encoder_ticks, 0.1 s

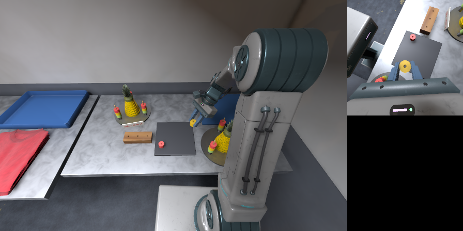R joints -3 19 -7 117 29 66 38, 433 72 188, -25 43 -87, 87 50 0, 29. Torso joints 506. Base. Camera 2 153 715, 67 3 -75, 4 -100 0
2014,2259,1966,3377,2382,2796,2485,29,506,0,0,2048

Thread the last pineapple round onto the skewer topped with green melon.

2049,2211,1941,3356,2344,2881,2476,21,506,0,0,2048
